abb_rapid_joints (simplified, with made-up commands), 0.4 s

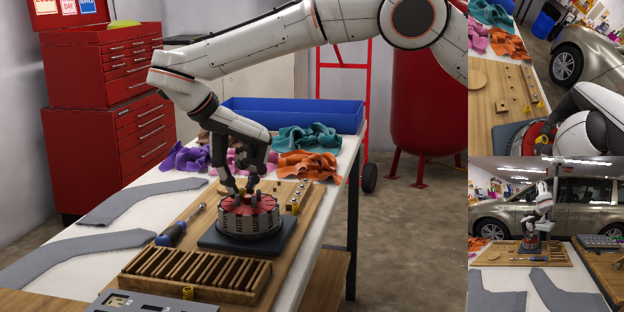R joints -23 46 62 -69 126 95, 650 136 111, -2 -1 -100, -42 -91 1, 4, tips 21 49 176, 22 85 178, 10 64 89, -14 61 79, -31 59 72. Torso joints 453. Base. Camera 11 933 506, 61 -74 -30, -78 -63 -4
MoveAbsJ [-23.0,45.9,62.1,-68.8,126.0,94.6], v10, fine, tool0;
g_MoveTo 4.4;
Set_thumb [21.2,49.0,176.3];
Set_index [22.3,85.3,177.6];
Set_middle [9.7,63.9,88.9];
Set_ring [-14.2,60.9,79.5];
Set_little [-31.0,58.9,72.1];
Set_torso [453.2];
Set_base [0.0,0.0,0.0];

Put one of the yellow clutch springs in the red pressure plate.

MoveAbsJ [-22.9,45.8,61.5,-69.6,127.1,93.6], v20, fine, tool0;
g_MoveTo 6.8;
Set_thumb [21.1,46.5,176.2];
Set_index [22.2,86.8,177.4];
Set_middle [9.7,62.9,90.9];
Set_ring [-14.2,59.9,81.5];
Set_little [-31.0,57.9,74.1];
Set_base [0.0,-0.1,0.0];
